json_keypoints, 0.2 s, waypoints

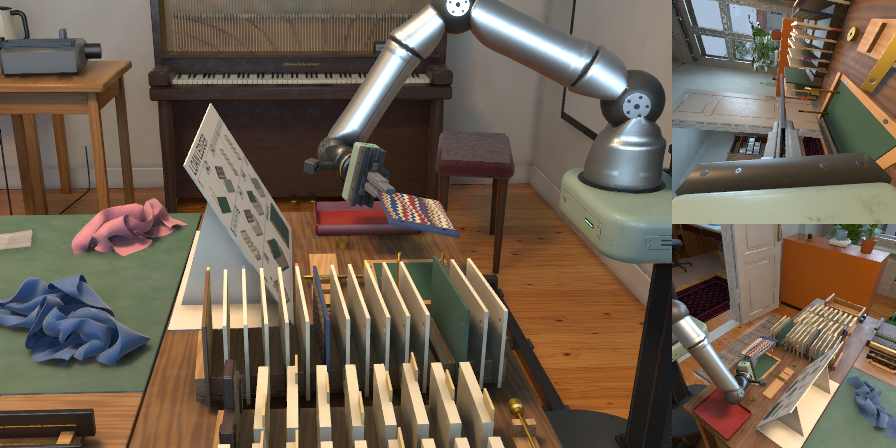R 527 153 146, -34 94 -7, 21 1 -98, 4. Base. Camera 689 1434 575, -5 -93 -35, -100 6 1
{"arm": {"points": [567.7, 40.6, 153.8, 524.6, 153.2, 157.7, 529.8, 153.4, 134.2]}, "base": [0.0, 0.0, 0.000]}

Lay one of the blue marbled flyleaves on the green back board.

{"arm": {"points": [568.5, 31.2, 110.4, 528.2, 144.2, 120.7, 528.3, 144.3, 100.7]}, "base": [0.0, 0.5, 0.000]}
